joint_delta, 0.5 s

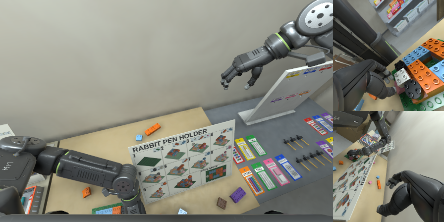R joints 95 65 -78 105 123 -79 -44, 449 -219 423, 0 0 -100, 6 100 0, 51, tips 13 8 105, 20 71 105, 6 71 105, -8 34 55, -18 33 50. L joints 53 43 -116 126 74 -59 -79, 128 117 49, -2 1 -100, 95 31 -1, 15, tips 13 -25 104, 20 -52 105, 5 -52 105, -8 -34 55, -18 -33 50. Torso joints 818. Base. Head 0 52. Camera 129 -1 702, 62 0 -78, 0 -100 0

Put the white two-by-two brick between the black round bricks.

R500500500501500500500501t500500500i501501500m500500500r500500500l501500499 L516471493484516467441485t500494500i500505500m500504500r499500500l500500501 B500500500 E501501
